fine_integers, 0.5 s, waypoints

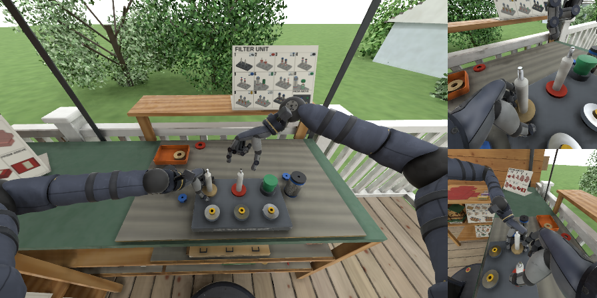R 471 -36 1049, -51 19 -84, 34 94 0, 46, tips 15 5 125, 15 88 126, 6 43 74, -10 40 66, -21 39 59. L 461 77 901, -9 -54 -84, -98 17 0, 46, tips 16 -5 125, 15 -88 125, 6 -43 74, -10 -40 66, -21 -39 59. Base. Head 3 42. Camera 134 4 1410, 74 4 -67, 5 -100 0
47089,-3563,104856,-4479,-25344,-1389,4621,1492,473,12460,1451,8842,12572,643,4346,7384,-1021,4013,6587,-2130,3944,5930,46135,7673,90119,17056,-20348,5073,4577,1554,-496,12462,1496,-8813,12543,621,-4332,7403,-957,-3979,6582,-2147,-3868,5943,0,0,0,510,7321

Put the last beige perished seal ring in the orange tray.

47115,-3571,104859,-4478,-25343,-1388,4656,1474,483,12462,1454,8900,12565,644,4328,7346,-1032,4033,6546,-2158,3943,5866,46130,7763,90063,17068,-20349,5056,2909,1545,-1621,12464,1533,-7573,12543,620,-4349,7390,-960,-3972,6577,-2130,-3862,5944,1,2,-2,513,7319
